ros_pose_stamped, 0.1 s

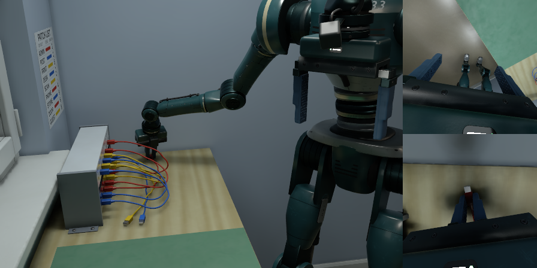R 133 -739 15, -15 -31 -94, -91 42 1, 14. L 524 181 426, 0 0 -100, 0 -100 0, 110. Base. Camera 1074 430 615, -68 -65 -33, -68 73 -4
right_pose: {position: {x: 0.1331, y: -0.7392, z: 0.0153}, orientation: {x: 0.532, y: -0.829, z: 0.090, w: 0.147}}
right_gripper: {position: 0.0137}
left_pose: {position: {x: 0.5236, y: 0.1805, z: 0.4264}, orientation: {x: 1.000, y: 0.000, z: 0.000, w: 0.000}}
left_gripper: {position: 0.1100}
base: {forward: 0.0000, left: 0.0000, turn_left: 0.000}

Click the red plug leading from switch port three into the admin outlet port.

right_pose: {position: {x: 0.1277, y: -0.7229, z: 0.0393}, orientation: {x: 0.557, y: -0.812, z: 0.094, w: 0.144}}
right_gripper: {position: 0.0000}
